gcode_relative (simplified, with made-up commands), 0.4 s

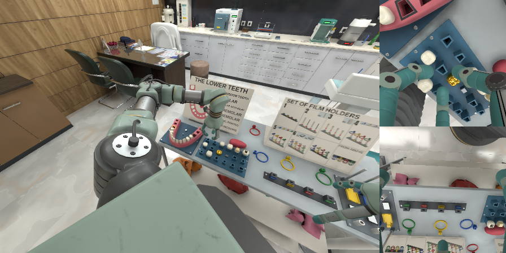R 437 -120 255, 0 0 -100, 0 100 0, 142, tips 0 -82 147, 71 41 147, -71 41 147. L 435 370 106, 0 1 -100, 95 31 1, 29, tips 0 22 147, 20 -11 146, -19 -11 146. Base. Head 54 46. Camera 73 67 646, 40 56 -72, 81 -58 0

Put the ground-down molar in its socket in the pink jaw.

T1 G91 G1 X-0.4 Y0.0 Z0.2
T2 G91 G1 X63.2 Y-85.0 Z-10.2 A-0.6 B0.0 C5.9 S28.8
